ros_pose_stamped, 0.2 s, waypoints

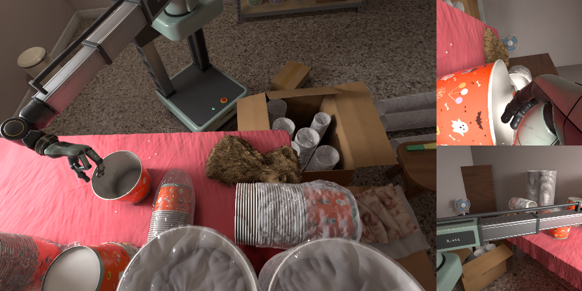R 527 -723 855, 70 -21 -68, 44 88 18, 32, tips 15 23 124, 24 70 125, 7 70 125, -10 40 66. Camera 1032 -534 1450, -43 23 -87, 66 74 -13
pose: {position: {x: 0.5274, y: -0.7228, z: 0.8549}, orientation: {x: 0.243, y: 0.883, z: -0.007, w: 0.401}}
gripper: {position: 0.0319}
thumb: {thumb_x: 0.0151, thumb_y: 0.0232, thumb_z: 0.1244}
index: {index_x: 0.0239, index_y: 0.0701, index_z: 0.1255}
middle: {middle_x: 0.0067, middle_y: 0.0701, middle_z: 0.1253}
ring: {ring_x: -0.0100, ring_y: 0.0401, ring_z: 0.0659}

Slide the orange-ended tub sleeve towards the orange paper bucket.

pose: {position: {x: 0.5225, y: -0.7122, z: 0.8833}, orientation: {x: 0.244, y: 0.883, z: -0.006, w: 0.401}}
gripper: {position: 0.0324}
thumb: {thumb_x: 0.0150, thumb_y: 0.0234, thumb_z: 0.1244}
middle: {middle_x: 0.0067, middle_y: 0.0702, middle_z: 0.1253}
ring: {ring_x: -0.0099, ring_y: 0.0401, ring_z: 0.0660}
